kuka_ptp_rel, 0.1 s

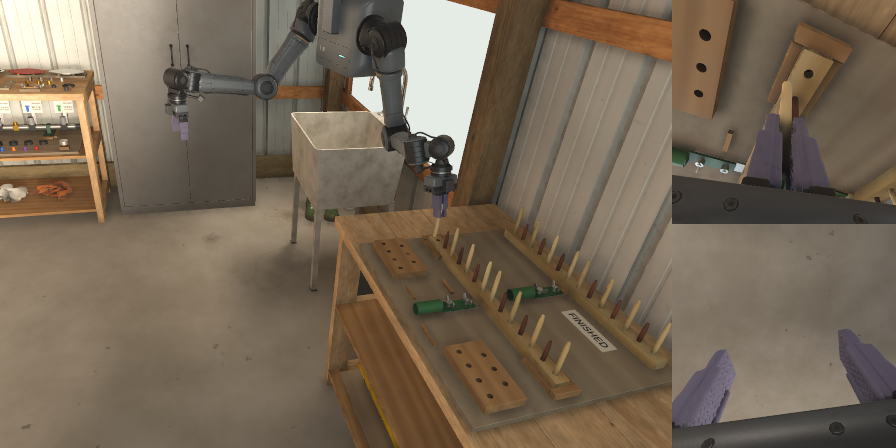R joints 33 -2 14 70 -38 -105 26, 595 -266 170, 0 0 -100, 0 100 0, 94. L joints -14 1 67 114 61 -99 -37, 57 640 154, 2 25 -97, -100 6 -1, 11. Torso joints 607. Base. Camera 1108 1557 870, -50 -70 -50, -84 54 9

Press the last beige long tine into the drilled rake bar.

L: PTP_REL {A1 1.32, A2 -0.78, A3 1.83, A4 -0.41, A5 -0.08, A6 0.93, A7 -2.19}
L: GRIP(0.1)
